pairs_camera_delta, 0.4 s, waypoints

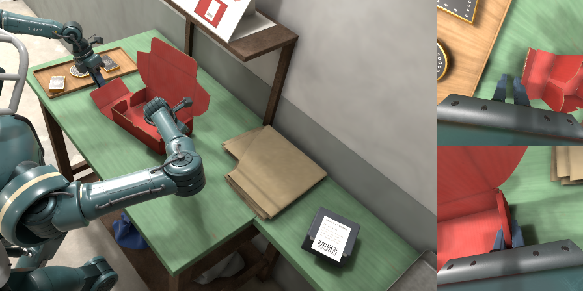R -126 -35 1330, 24 32 92, 76 53 -38, 9. L -422 -219 1446, 27 73 62, 74 25 -62, 15. Base. Camera 1780, 11 -68 -72

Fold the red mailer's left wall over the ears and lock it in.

R: position x=+0 y=+6 z=+8 rotation rx=+1.4 ry=+1.3 rz=-0.4 grip=-9 | L: position x=+5 y=-9 z=-23 rotation rx=+1.9 ry=+4.7 rz=-4.9 grip=+18 | base forward=+0 left=+0 turn_left=+0.0
